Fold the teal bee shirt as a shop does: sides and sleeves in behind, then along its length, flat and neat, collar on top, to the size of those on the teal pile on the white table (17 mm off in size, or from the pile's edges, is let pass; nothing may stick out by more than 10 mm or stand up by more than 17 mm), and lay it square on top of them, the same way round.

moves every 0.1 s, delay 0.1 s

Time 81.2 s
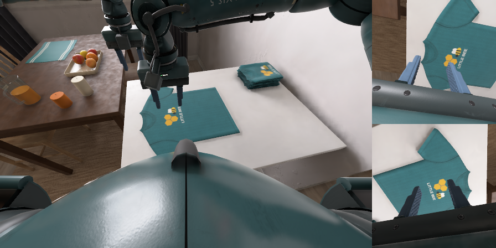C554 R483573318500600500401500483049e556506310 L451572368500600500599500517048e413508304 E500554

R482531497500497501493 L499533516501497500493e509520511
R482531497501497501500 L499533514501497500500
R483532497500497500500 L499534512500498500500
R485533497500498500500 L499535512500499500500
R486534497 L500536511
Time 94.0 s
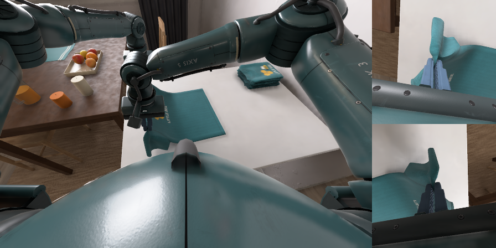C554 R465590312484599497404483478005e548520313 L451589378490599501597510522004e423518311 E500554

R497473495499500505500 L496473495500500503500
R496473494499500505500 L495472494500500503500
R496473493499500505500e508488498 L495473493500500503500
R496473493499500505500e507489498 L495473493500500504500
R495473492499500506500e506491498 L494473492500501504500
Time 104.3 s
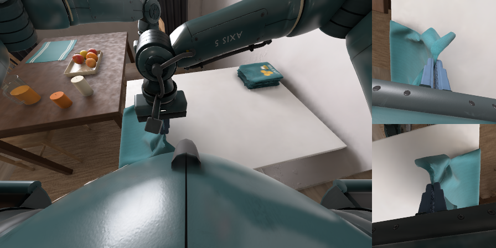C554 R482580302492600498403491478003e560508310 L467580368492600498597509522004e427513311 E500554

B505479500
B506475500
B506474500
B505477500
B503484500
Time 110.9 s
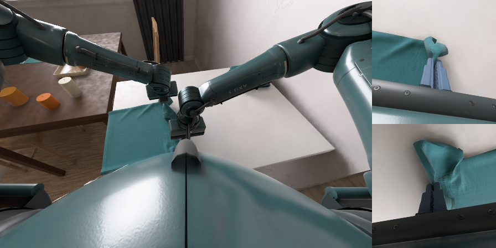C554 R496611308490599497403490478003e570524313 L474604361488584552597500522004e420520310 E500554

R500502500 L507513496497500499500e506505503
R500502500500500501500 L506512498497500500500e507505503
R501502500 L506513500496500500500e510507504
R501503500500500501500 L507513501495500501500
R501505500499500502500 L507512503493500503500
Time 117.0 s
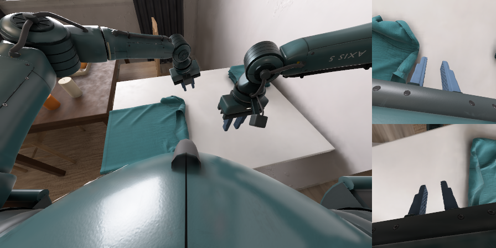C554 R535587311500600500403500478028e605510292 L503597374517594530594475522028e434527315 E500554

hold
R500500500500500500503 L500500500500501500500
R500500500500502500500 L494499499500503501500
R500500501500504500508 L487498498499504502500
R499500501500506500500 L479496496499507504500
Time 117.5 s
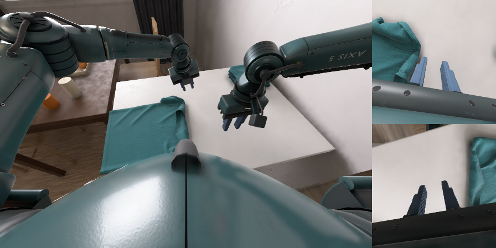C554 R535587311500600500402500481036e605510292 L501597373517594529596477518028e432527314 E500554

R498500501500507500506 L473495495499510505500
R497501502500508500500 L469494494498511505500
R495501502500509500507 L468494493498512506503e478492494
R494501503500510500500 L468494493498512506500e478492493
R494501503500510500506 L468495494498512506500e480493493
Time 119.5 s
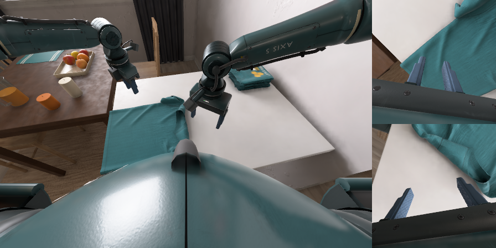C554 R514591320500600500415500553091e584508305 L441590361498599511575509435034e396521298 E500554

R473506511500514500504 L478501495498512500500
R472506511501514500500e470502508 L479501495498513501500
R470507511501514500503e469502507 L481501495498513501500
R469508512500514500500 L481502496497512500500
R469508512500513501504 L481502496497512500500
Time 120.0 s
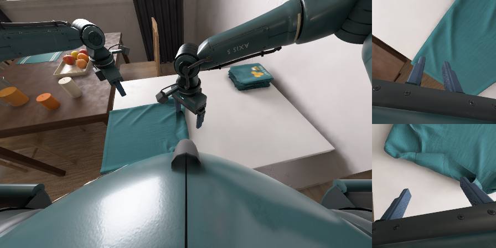C554 R499595326501600500433500574098e567510310 L430591358500600507557506418034e389523293 E500554

R471509512501513501500 L482502496498512501500
R471510512501514500503 L482501496498513501500
R473511511500514500500 L483502496498513501500e496499496
R475512510500514500504 L483503496497512500500
R478513509501514500500 L485502497498512500500
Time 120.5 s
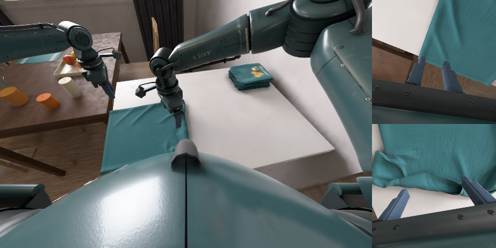C554 R483600332500600499455501589109e551516313 L420592356500600503536502407034e385524289 E500554

R481515509501513500500 L486502497498512501500
R484519509501510500500 L487503497498508501500
R487525508500507501500 L489504497499503500500
R489530506500505501500 L490505498
R491532505501505500500 L492505498
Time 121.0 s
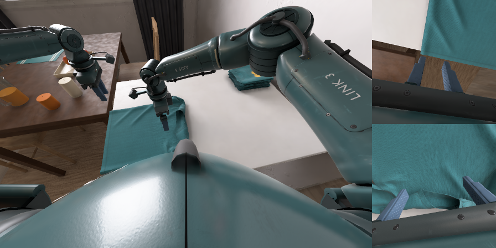C554 R474611337500600499473501596109e539526313 L413594354500600500522500402034e383525287 E500554

R493527504501504500500e490525499 L494504498
R496520502e495520499 L496503499
R499511501500501500500e498511499 L498501500
hold
hold
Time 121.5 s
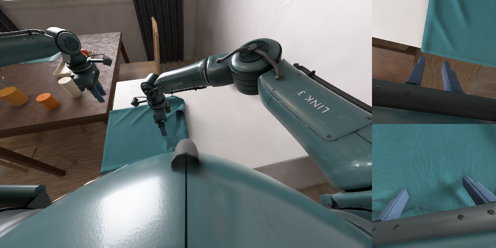C554 R471622339500600500478500598109e534537312 L410595354500600500522500403034e382526286 E500554

hold
R502502500
R504504501
R506504502
R509503502
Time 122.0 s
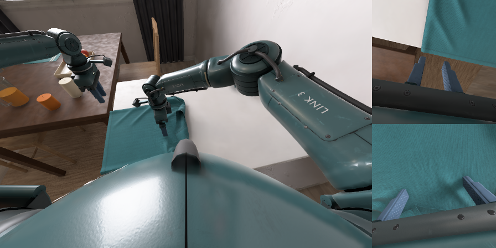C554 R473624339500600500478500598109e535538312 L410595354500600500522500403034e382526286 E500554

R511501502
R513500503
R514500503
R515500503
R515500503
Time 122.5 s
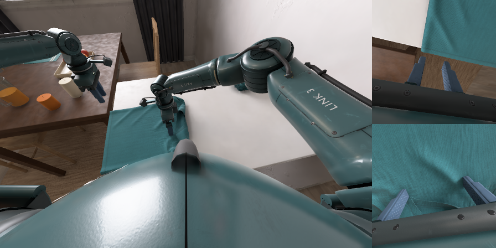C554 R479624340500600500478500598109e540537314 L410595354500600500522500403034e382526286 E500554

R515500504
R514500503
R514500503
R514500503
R514500503
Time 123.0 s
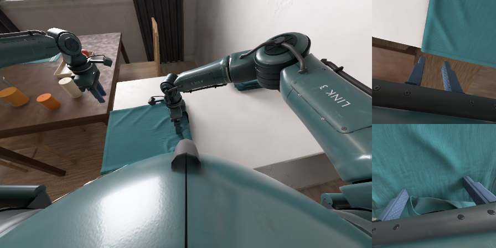C554 R487624342500600500478500598109e547535315 L410595354500600500522500403034e382526286 E500554

R514500503
R514500503
R514500503
R514500503
R513500503
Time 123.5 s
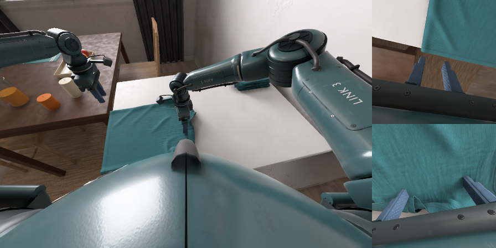C554 R495624344500600500478500598109e555534315 L410595354500600500522500403034e382526286 E500554

R512500503
R510500502
R507501501
hold
hold
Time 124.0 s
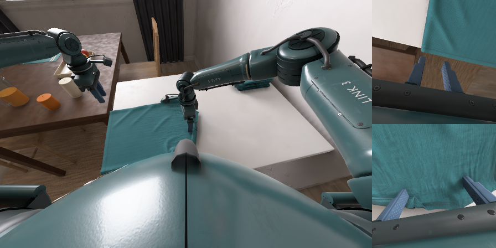C554 R500624345500600500478500598109e558533315 L410595354500600500522500403034e382526286 E500554

R500500500
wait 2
R503500501
R507500502
R512500503
R515500503
R518500504
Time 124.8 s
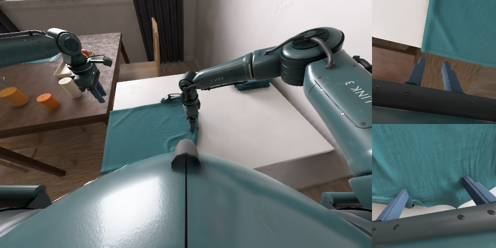C554 R503624346500600500478500598109e562533315 L410595354500600500522500403034e382526286 E500554

R520500504
R520500504
R520500504e513496498
R520500504e512496498
R520500505
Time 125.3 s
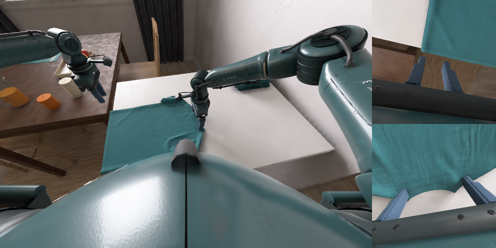C554 R513624348500600500478500598109e569532314 L410595354500600500522500403034e382526286 E500554

R518499504
R516498504
R514492504
R512486504
R510481504
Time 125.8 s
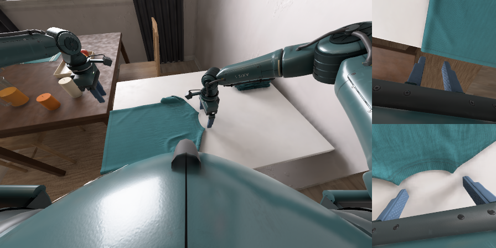C554 R523621351500600500478500598109e577529312 L410595354500600500522500403034e382526286 E500554

R508479504499500500496
R505480503
R502480503500500500489
R500481503
R499481504500500500487
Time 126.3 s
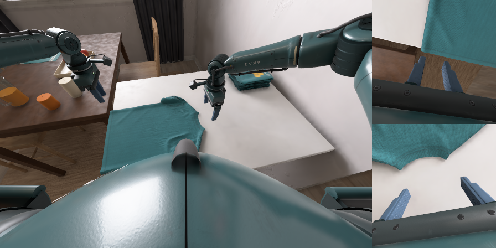C554 R526611352500600500478500598097e580524311 L410595354500600500522500403034e382526286 E500554

R498482504
R497481504500500500488
R497481504
R496481505500500500489
R495481505e494488499
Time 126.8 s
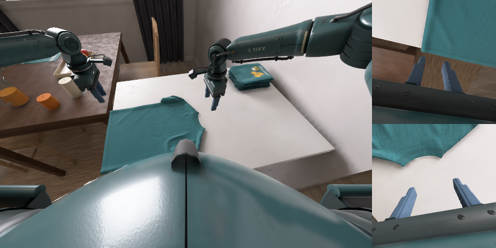C554 R525600355500600500478500597070e580519310 L410595354500600500522500403034e382526286 E500554

R495483504500500500495e495490499
R496487503
R496492503
R498496502
hold
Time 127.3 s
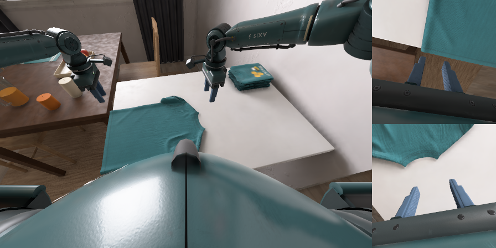C554 R523593356500600500478500597060e577516310 L410595354500600500522500403034e382526286 E500554

hold
R500500500
hold
L502500501500501500500 B500501501
L505500502 B500502504
L508500503500501500500 B501503506
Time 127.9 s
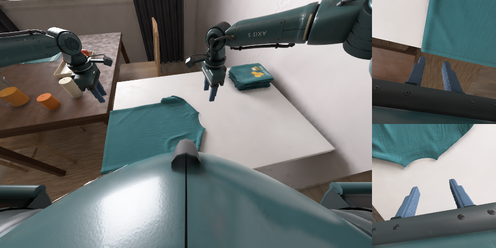C554 R522592356500600500478500597060e577516310 L411595354500600500522500402034e382526286 E500554

L511500504500502500500 B501503509
L515500506500502500500 B501504511
L517500507500503500500 B501505513
L519500508500503500500 B501506515
L522501508500503500500e514497514 B501507518
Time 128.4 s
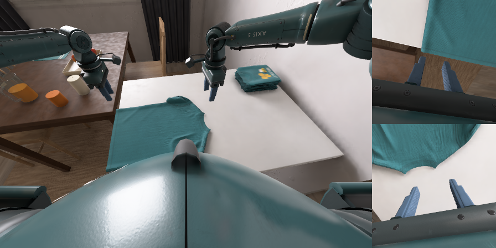C554 R523592356500600500478500597060e578516309 L419595357500600500518500402034e386526291 E500554

L525501508500504500500 B501507519
L526500509500504500500 B501508520
L528500509500504500500 B502508521
L529500509500504500500 B502509522
L530500509500504500500 B502509523
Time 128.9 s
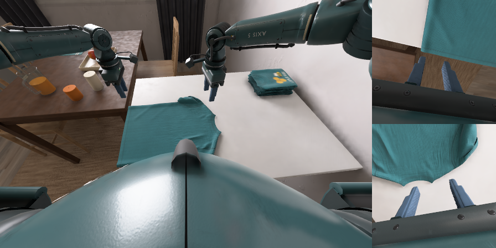C554 R523593356500600500478500597060e577516310 L435595362500600499510499400034e396526300 E500554

L530500508501505500500e520497513 B501509523
L530500507501505500500 B501509523
L531499506500504500500 B501509523
L530500506500504499500 B502509523
L528500506500504499500 B502508521
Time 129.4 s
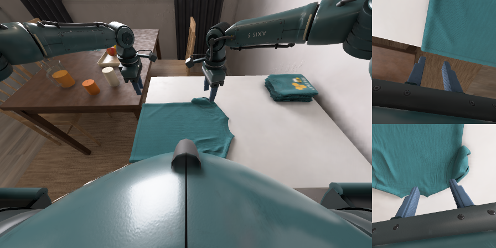C554 R523593356500600500478500597060e577516310 L452595366500600500501500400034e407526307 E500554

L527500505500504500500 B501507520
L527500504500504500500 B501507519
L523500503500504500500 B501507517
L520500503500503500500e517499506 B501506515
L518500502500502500500e515496504 B501505514
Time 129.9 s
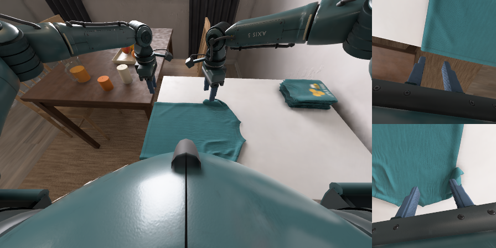C554 R523593356500600500478500597060e577516310 L465595368500600499494499400034e418527311 E500554

L516499502501502500500e512500504 B501505512
L512500502500502500500e510502503 B501504509
L508501501 B501502506
L505500500 B500501504
hold
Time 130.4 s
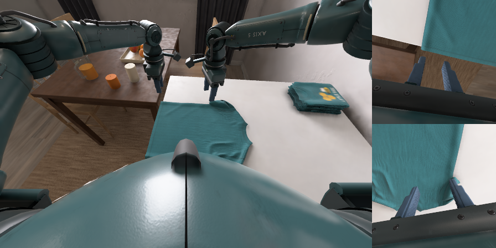C554 R523593356500600500478500597060e577516310 L471595369500600499492499400034e423527312 E500554

hold
hold
hold
R504502502500501500500 L500503501
R508504505500502500496 L500505502
R514508509500504500500 L501509503
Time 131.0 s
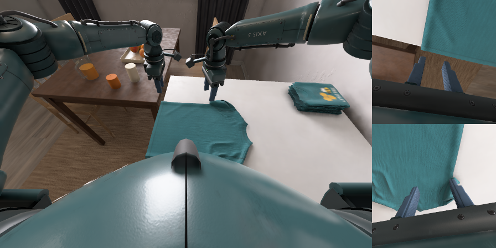C554 R524593357500600500479500598060e578517310 L471596369500600499492499400034e423528313 E500554

R518510512500505500497 L501512504
R520511513500506500500 L501514504
R522512514500507500497 L501514505500501500497
R523513515500506500500 L501514505
R523512515500506500497 L501515505
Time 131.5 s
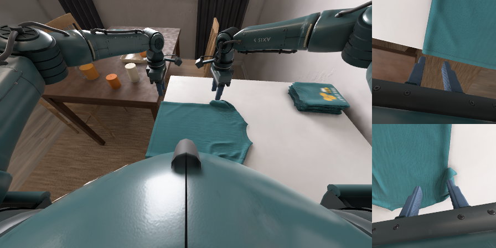C554 R533598363500600500488500599050e581520310 L471602371500600499491499400031e426532314 E500554

R522512514500506500500 L500515506
R522512515501506500497 L501515505
R523513515501507499500 L501515505
R522512514500507499497 L501514505501500500497
R521511513500506500500 L501513505
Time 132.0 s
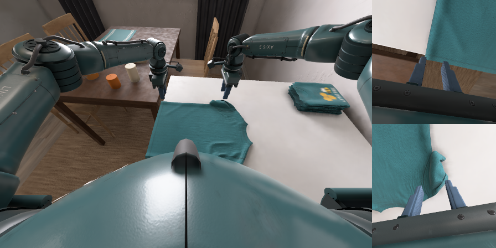C554 R545605371500600500500500600044e582527310 L472610374500600499491499400031e430538314 E500554

R519510512500505500500 L500512504
R515508510500504500500 L500510503
R509505507501503500500 L500507503500501500500
R505502503
R502501501 L500500500500500500500
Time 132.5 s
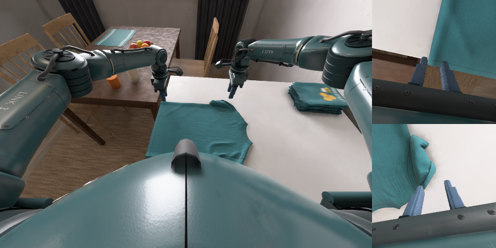C554 R555610377500600500509500600041e582532311 L472616376500600500490500400028e433542314 E500554

L500500500
hold
hold
hold
R498500500500503500497
R497500500500505500496 L500501499
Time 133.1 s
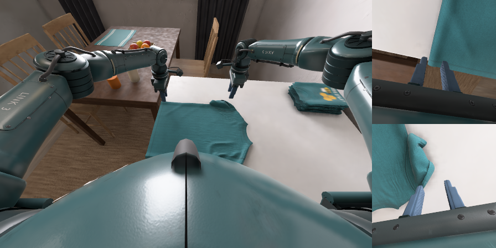C554 R555610378500600500510500599041e582532311 L472616376500600500491500400028e433542315 E500554

R496501499500508500500 L500503499
R495502499500511500497 L499504498
R495503499500513500500 L499505498
R495504499500514500497 L499505498e499500500
R495505499500514500500 L499505498e501498501
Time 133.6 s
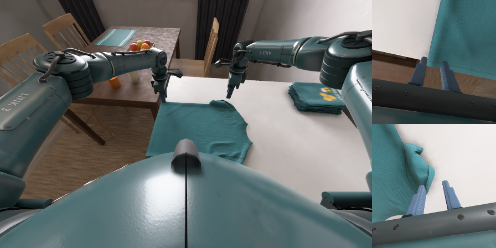C554 R552611377500600500532500595031e580533311 L471619375500600500491500400028e432543314 E500554

R495506500500514500500 L499505499500500500503
R497507500500514500500 L499505499
R497508500500514500495 L500506499
R498507500500514500500 L500505499
R498507500500512500500 L499505499
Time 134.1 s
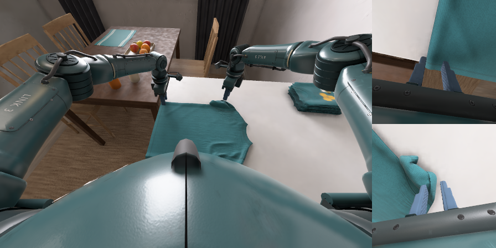C554 R550615377500600500556500583026e578535312 L471622375500600500491500400031e433544314 E500554

R499509500500507500500 L499506499
R499511500 L499506499
R500512500 L500505500
R500512500 L500504500
R500511500 L500503500500500500497
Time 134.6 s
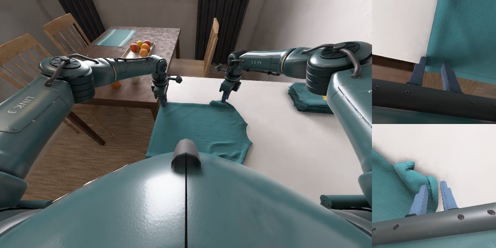C554 R550621377500600500561500579026e577538312 L471624374500600500491500400031e433545314 E500554

R500507500 L499503500500500500496
R500503500
L500502500500500500503
hold
hold
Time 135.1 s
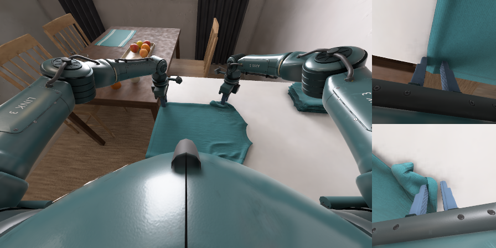C554 R550623377499600500561500579026e576540313 L471625375500600500491500400030e433546314 E500554

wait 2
R500501501500500499496 L499502499500500500496
R500501501500500499493 L499502498500500500490
R500501500500500500500
R501500500500500500496 L500502499500500500496
hold
